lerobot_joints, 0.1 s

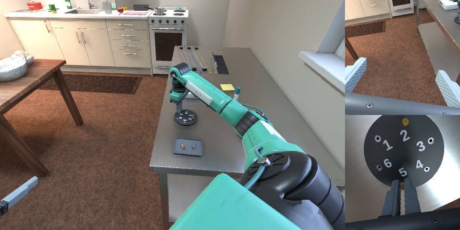R joints 36 55 -19 79 -124 104 164, 591 -581 40, 0 -1 -100, -30 95 -1, 7. L joints 30 23 -23 133 -132 74 -14, 535 53 233, 58 -72 -38, -82 -50 -29, 110. Torso joints 585. Camera 115 -62 587, 55 -54 -64, -70 -71 0
{"right_j1.pos": 36.5, "right_j2.pos": 54.6, "right_j3.pos": -18.9, "right_j4.pos": 79.2, "right_j5.pos": -123.6, "right_j6.pos": 104.5, "right_j7.pos": 164.3, "right_grip.pos": 6, "left_j1.pos": 29.8, "left_j2.pos": 23.3, "left_j3.pos": -23.1, "left_j4.pos": 132.8, "left_j5.pos": -131.9, "left_j6.pos": 73.6, "left_j7.pos": -14.2, "left_grip.pos": 100, "t1.pos": 585.3}

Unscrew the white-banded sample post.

{"right_j1.pos": 36.6, "right_j2.pos": 54.7, "right_j3.pos": -19.2, "right_j4.pos": 79.0, "right_j5.pos": -123.4, "right_j6.pos": 104.3, "right_j7.pos": 162.8, "right_grip.pos": 6, "left_j1.pos": 29.8, "left_j2.pos": 23.3, "left_j3.pos": -23.1, "left_j4.pos": 132.8, "left_j5.pos": -131.9, "left_j6.pos": 73.6, "left_j7.pos": -14.2, "left_grip.pos": 100, "t1.pos": 585.3}
